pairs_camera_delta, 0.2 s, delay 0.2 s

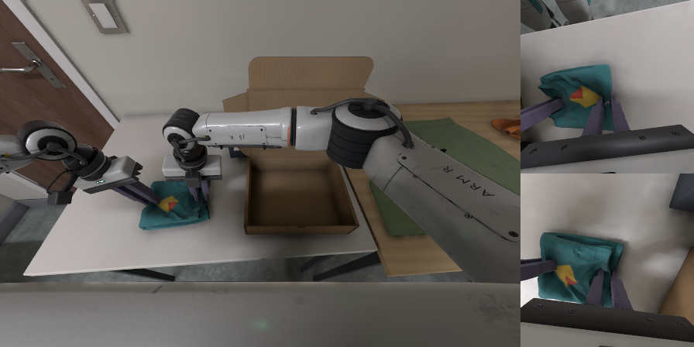R -180 70 535, -14 59 79, 98 -3 20, 17. L -325 81 521, 22 55 81, -97 24 10, 17. Base. Head 0 54. Camera 491, 0 -58 -81

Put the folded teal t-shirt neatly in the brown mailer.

R: position x=-4 y=+1 z=+1 rotation rx=-0.4 ry=-2.3 rz=+1.7 grip=-10 | L: position x=+6 y=-1 z=+0 grip=-10 | head pan=-0.1 tilt=-0.1
